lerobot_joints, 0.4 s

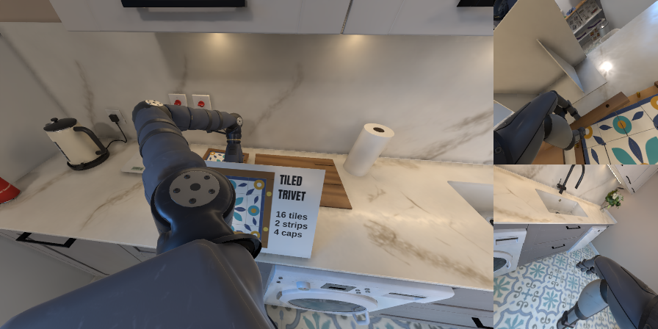R joints 13 63 27 121 69 -103 17, 425 -439 278, 0 0 -100, 100 0 0, 96, tips 15 -12 123, 21 106 124, 4 106 125, -13 107 122, -28 104 102. L joints 81 102 -104 86 120 -94 -138, 227 569 69, 0 0 -100, 44 90 0, 6, tips 17 -31 124, 18 -60 125, 6 -45 63, -10 -43 56, -22 -42 51. Torso joints 822. Base. Head 66 43. Camera 84 76 598, 30 67 -68, 91 -41 0
{"right_j1.pos": 13.2, "right_j2.pos": 62.7, "right_j3.pos": 26.8, "right_j4.pos": 120.8, "right_j5.pos": 68.6, "right_j6.pos": -102.7, "right_j7.pos": 16.5, "right_grip.pos": 100, "right_thumb_x.pos": 14.9, "right_thumb_y.pos": -12.0, "right_thumb_z.pos": 123.1, "right_index_x.pos": 21.1, "right_index_y.pos": 105.6, "right_index_z.pos": 124.2, "right_middle_x.pos": 3.9, "right_middle_y.pos": 106.3, "right_middle_z.pos": 125.3, "right_ring_x.pos": -12.6, "right_ring_y.pos": 106.7, "right_ring_z.pos": 121.6, "right_little_x.pos": -28.2, "right_little_y.pos": 104.4, "right_little_z.pos": 102.2, "left_j1.pos": 80.7, "left_j2.pos": 102.1, "left_j3.pos": -104.3, "left_j4.pos": 85.7, "left_j5.pos": 120.0, "left_j6.pos": -93.8, "left_j7.pos": -138.3, "left_grip.pos": 7, "left_thumb_x.pos": 17.1, "left_thumb_y.pos": -31.2, "left_thumb_z.pos": 123.8, "left_index_x.pos": 18.2, "left_index_y.pos": -60.3, "left_index_z.pos": 125.1, "left_middle_x.pos": 6.4, "left_middle_y.pos": -45.0, "left_middle_z.pos": 62.7, "left_ring_x.pos": -10.2, "left_ring_y.pos": -42.8, "left_ring_z.pos": 56.1, "left_little_x.pos": -21.8, "left_little_y.pos": -41.9, "left_little_z.pos": 51.4, "t1.pos": 821.8, "forward.pos": 0.0, "left.pos": 0.0, "turn_left.pos": 0.0, "pan.pos": 65.9, "tilt.pos": 43.1}

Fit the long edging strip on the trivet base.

{"right_j1.pos": 13.2, "right_j2.pos": 62.7, "right_j3.pos": 26.5, "right_j4.pos": 120.7, "right_j5.pos": 68.5, "right_j6.pos": -102.5, "right_j7.pos": 16.5, "right_grip.pos": 100, "right_thumb_x.pos": 14.9, "right_thumb_y.pos": -12.0, "right_thumb_z.pos": 123.1, "right_index_x.pos": 21.1, "right_index_y.pos": 105.6, "right_index_z.pos": 124.2, "right_middle_x.pos": 3.9, "right_middle_y.pos": 106.3, "right_middle_z.pos": 125.3, "right_ring_x.pos": -12.6, "right_ring_y.pos": 106.7, "right_ring_z.pos": 121.6, "right_little_x.pos": -28.2, "right_little_y.pos": 104.3, "right_little_z.pos": 102.2, "left_j1.pos": 78.1, "left_j2.pos": 108.0, "left_j3.pos": -106.2, "left_j4.pos": 88.3, "left_j5.pos": 114.0, "left_j6.pos": -94.7, "left_j7.pos": -151.1, "left_grip.pos": 0, "left_thumb_x.pos": 20.0, "left_thumb_y.pos": -51.5, "left_thumb_z.pos": 116.7, "left_index_x.pos": 19.1, "left_index_y.pos": -39.5, "left_index_z.pos": 116.9, "left_middle_x.pos": 6.5, "left_middle_y.pos": -45.0, "left_middle_z.pos": 62.6, "left_ring_x.pos": -10.5, "left_ring_y.pos": -42.4, "left_ring_z.pos": 55.6, "left_little_x.pos": -21.4, "left_little_y.pos": -41.7, "left_little_z.pos": 51.6, "t1.pos": 822.1, "forward.pos": 0.0, "left.pos": 0.0, "turn_left.pos": 0.0, "pan.pos": 65.9, "tilt.pos": 43.1}
